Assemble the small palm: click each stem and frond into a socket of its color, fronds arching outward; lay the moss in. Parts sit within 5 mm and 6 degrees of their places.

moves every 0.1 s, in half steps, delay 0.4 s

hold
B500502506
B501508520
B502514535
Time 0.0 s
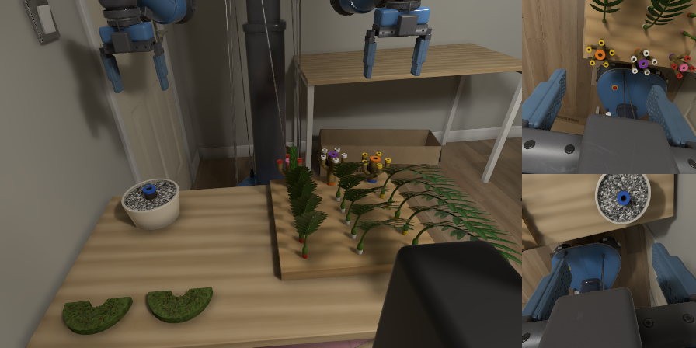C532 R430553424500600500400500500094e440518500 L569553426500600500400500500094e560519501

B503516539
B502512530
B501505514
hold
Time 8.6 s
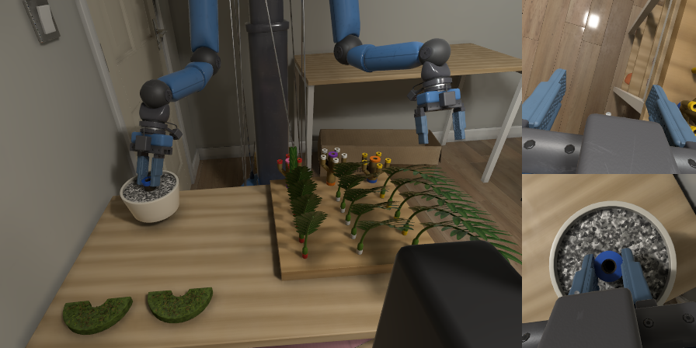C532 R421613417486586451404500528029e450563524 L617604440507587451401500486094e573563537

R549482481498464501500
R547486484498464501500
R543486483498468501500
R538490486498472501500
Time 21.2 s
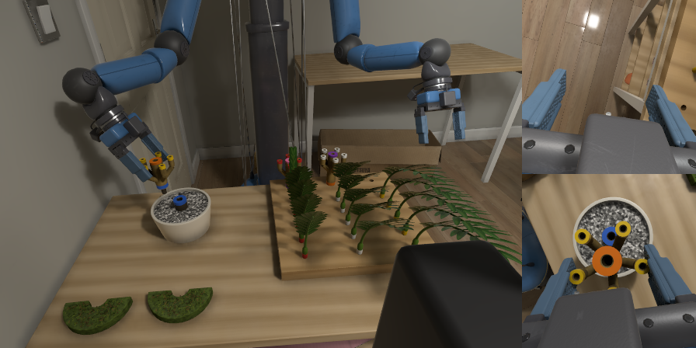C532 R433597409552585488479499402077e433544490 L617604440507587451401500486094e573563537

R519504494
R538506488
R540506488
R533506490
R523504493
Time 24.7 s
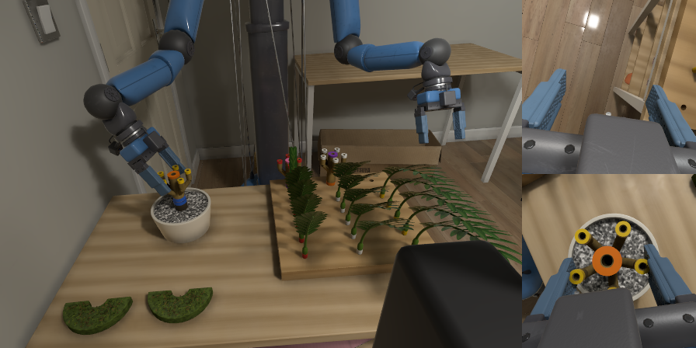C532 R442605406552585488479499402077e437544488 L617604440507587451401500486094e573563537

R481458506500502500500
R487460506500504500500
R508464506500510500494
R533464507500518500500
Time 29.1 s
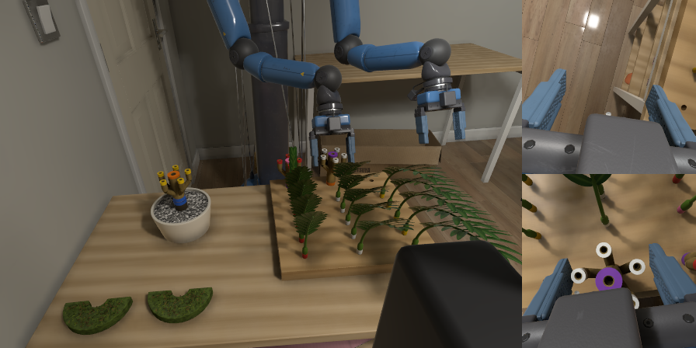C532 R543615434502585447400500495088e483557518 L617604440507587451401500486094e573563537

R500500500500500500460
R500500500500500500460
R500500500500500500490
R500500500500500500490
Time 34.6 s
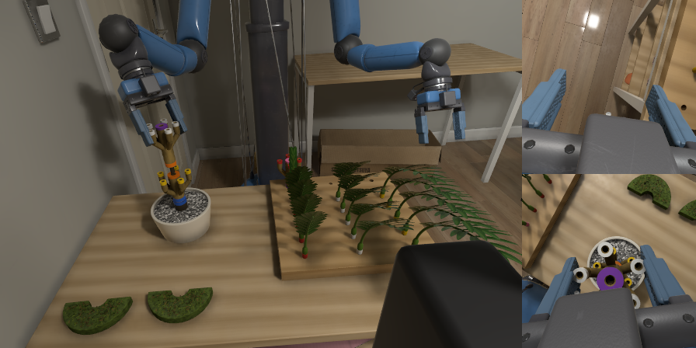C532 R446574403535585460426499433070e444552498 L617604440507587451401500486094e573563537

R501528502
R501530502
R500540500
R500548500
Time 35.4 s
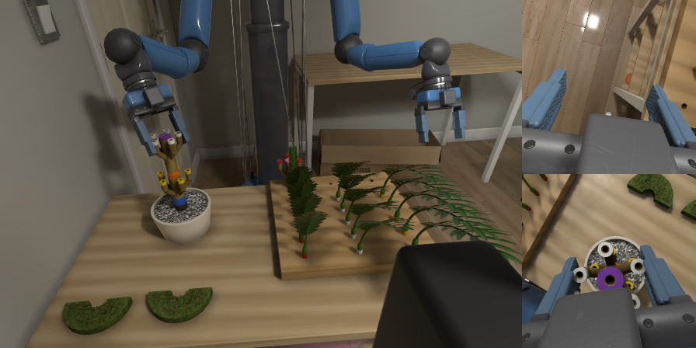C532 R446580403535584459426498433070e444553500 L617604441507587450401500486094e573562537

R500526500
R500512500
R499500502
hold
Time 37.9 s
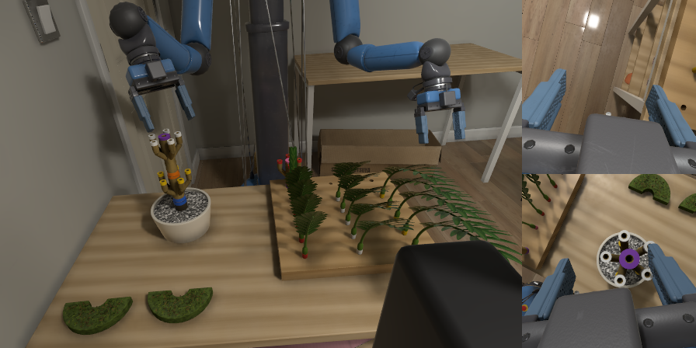C532 R449568410532583455420498440086e445556504 L617604440507587451401500486094e573563537

R574550542494520495500
R571554541495518497500
R571558541495518497500
R573558540495518497500
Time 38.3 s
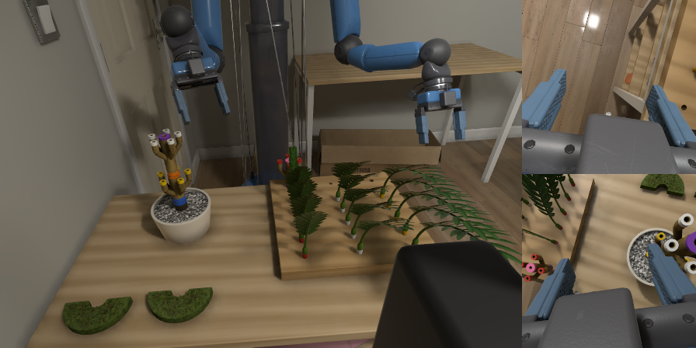C532 R468572421525580445410498456086e454562521 L617604440507587451401500486094e573563537

R572556539495518497500
R572556537495518497500 L500500500
R574556536495518497500
R576554535495518497500
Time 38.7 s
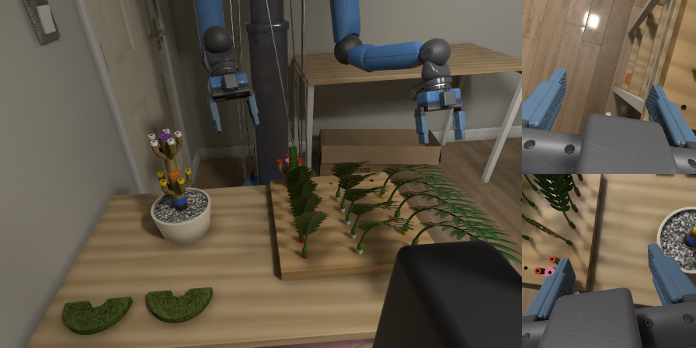C532 R484584430518577439405499470086e456565538 L617604440507587451401500486094e573563537

R574552536495518497500
R562546531495516497500
R547536523495512497500
R529522514498506499500
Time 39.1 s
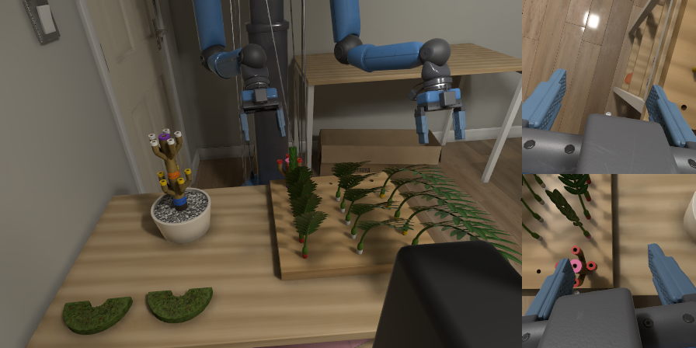C532 R500596438510574434401499484086e454565545 L617604440507587451401500486094e573563537

R512508507
hold
hold
R500514487
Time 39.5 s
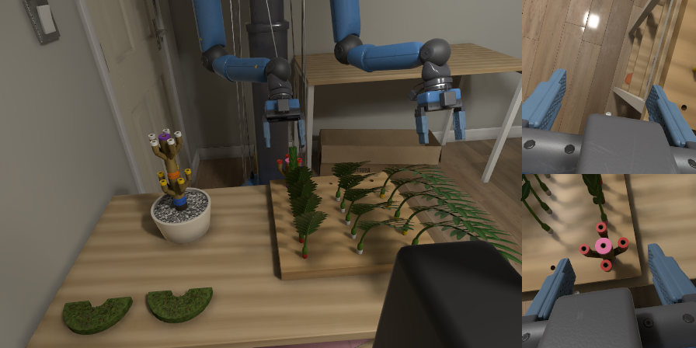C532 R512606444503572430400499495086e455565543 L617604440507587451401500486094e573563537

R501528475502502499500
R501530470
R501528470500500500500
R501526475
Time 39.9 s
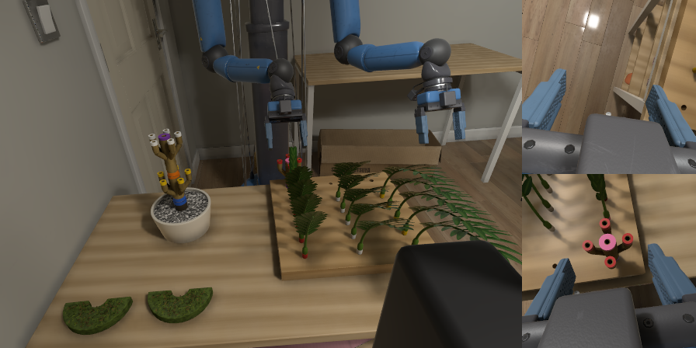C532 R513606444503572430400500495086e456565543 L617604440507587451401500486094e573563537

R500522479
R499518484
R500512487
R500506494
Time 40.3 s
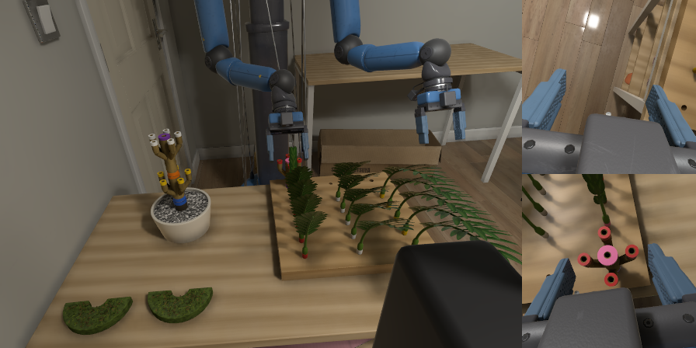C532 R513613437503572431400500495086e459565539 L617604440507587451401500486094e573563537

hold
R500500500
R500500500500500500460
R500500500500500500460
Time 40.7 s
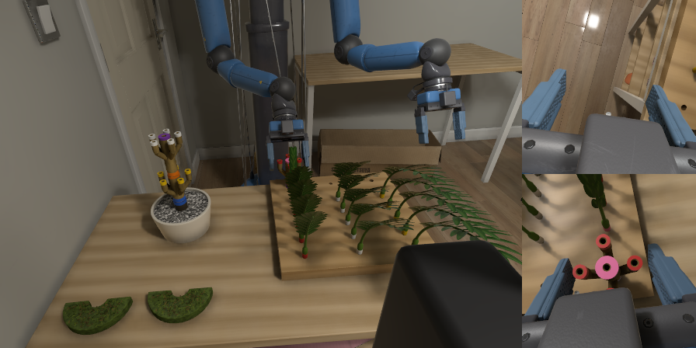C532 R513617434503572431400500495086e461564536 L617604440507587451401500486094e573563537

R500500500500500500460
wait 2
R500498500500500500460
R501498502500500500490
R500500500500500500490
R500500500500500500490
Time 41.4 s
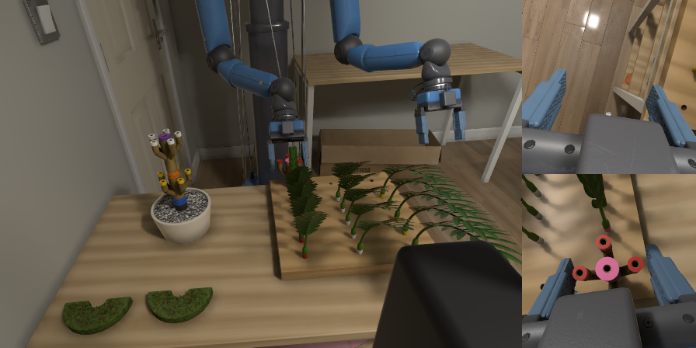C532 R513617434503572431400500495074e461564536 L617604440507587451401500486094e573563537

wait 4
R500478500
R500456500
R499448502
R496448501
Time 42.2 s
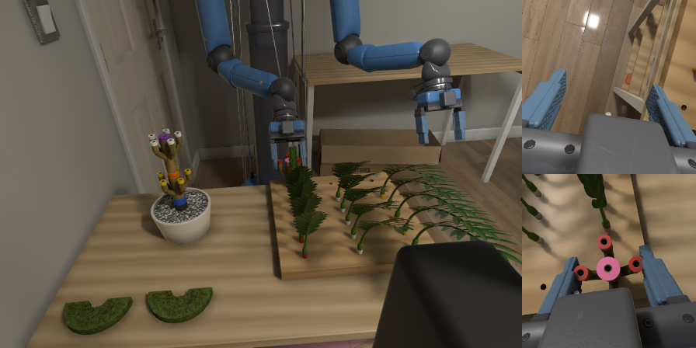C532 R514617434503572431400500495067e461564536 L617604440507587451401500486094e573563537

R484448496500496500500
R467450493500492500500
R447446489500486500500
R429442486498482501500
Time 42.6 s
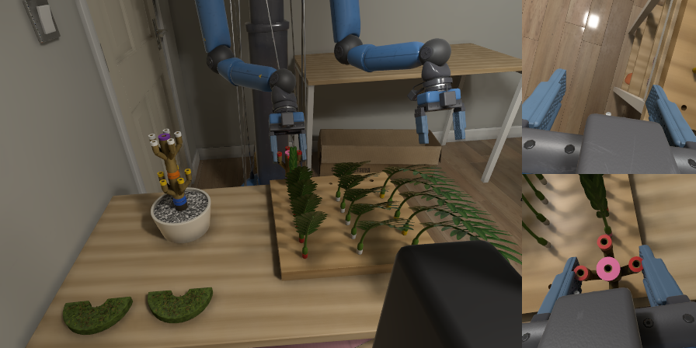C532 R513610434503572431400500495067e461564536 L617604440507587451401500486094e573563537

R421442487498480501500
R419442487498480501500
R420440485498480501500
R421442487501480502500
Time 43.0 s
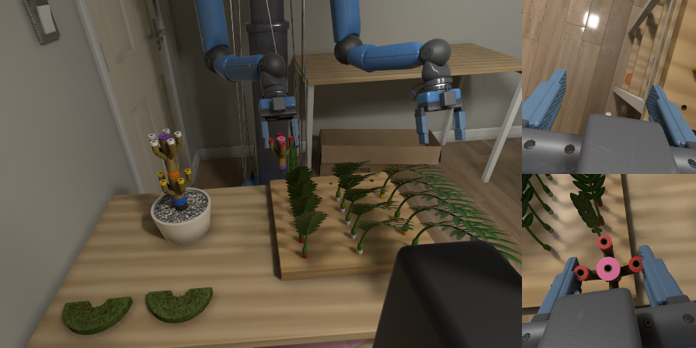C532 R507598433508572431401500489067e458565539 L617604440507587451401500486094e573563537

R421442487501480502500
R420442485499480502500
R420440485498480501500
R420442485500480500500
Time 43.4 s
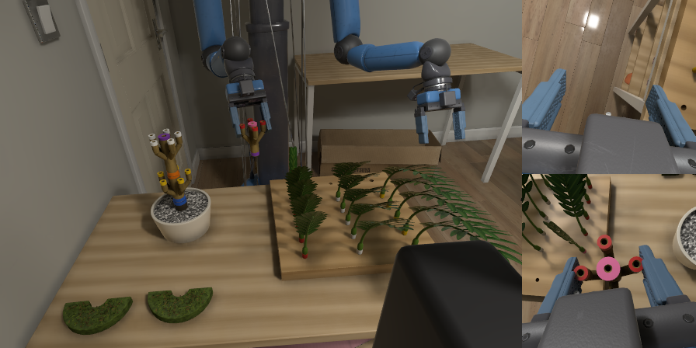C532 R489585430519572433404500473067e455565543 L617604440507587451401500486094e573563537

R419444483501480502500
R418446479501480502500
R418448477500480500500
R418448477500482500500
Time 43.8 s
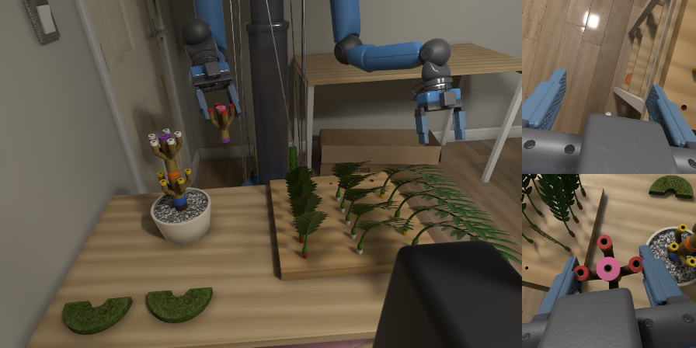C532 R471572427529571436409499459067e455565536 L617604440507587451401500486094e573563537

R420450476501484502500
R423454475501484502500
R437464479500488500500
R455476484500492500500
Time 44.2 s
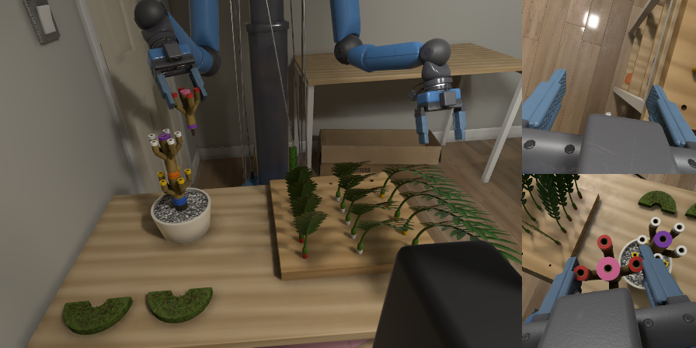C532 R453560422538571441417499445067e449562521 L617604440507587451401500486094e573563537

R477486492
R493494498
hold
hold
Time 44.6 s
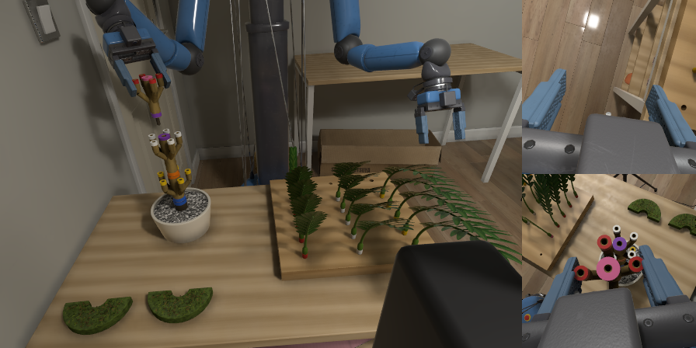C532 R437550417545572446424499435067e438556507 L617604440507587451401500486094e573563537

hold
R516502483
R531506465
R538506459
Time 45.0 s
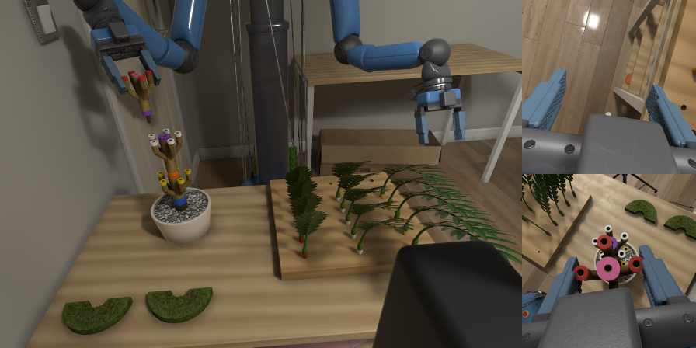C532 R434549416545572447425499434067e436554505 L617604440507587451401500486094e573563537

R535506464
R527502471
R520502477
R514502483
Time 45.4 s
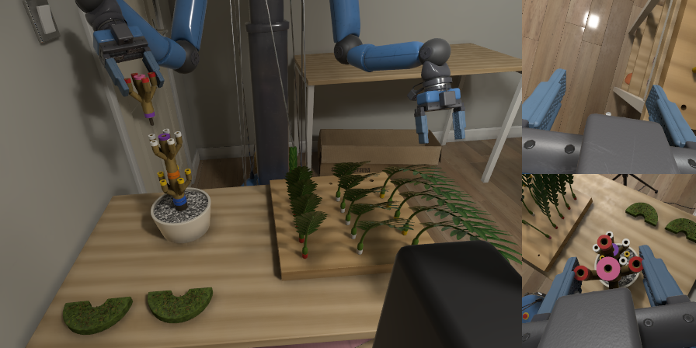C532 R437549412545572447425499434067e437553503 L617604440507587451401500486094e573563537

R510502491
R505508496
R502518499
R501524502
